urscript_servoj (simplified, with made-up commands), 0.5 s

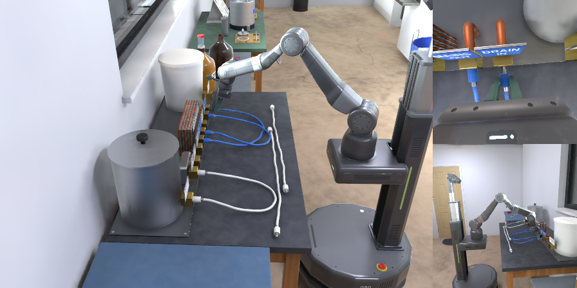R joints 20 54 57 8 50 -24, 708 -282 63, 34 -1 -94, -1 -100 0, 19. Torso joints 367. Base. Camera 562 1604 1020, 7 -85 -53, -100 -6 -3
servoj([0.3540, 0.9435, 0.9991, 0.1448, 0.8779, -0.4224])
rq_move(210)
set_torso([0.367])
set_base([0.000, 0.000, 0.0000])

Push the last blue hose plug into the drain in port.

servoj([0.3491, 0.9638, 0.9612, 0.1408, 0.8944, -0.4130])
rq_move(255)
set_base([0.000, 0.000, 0.0001])
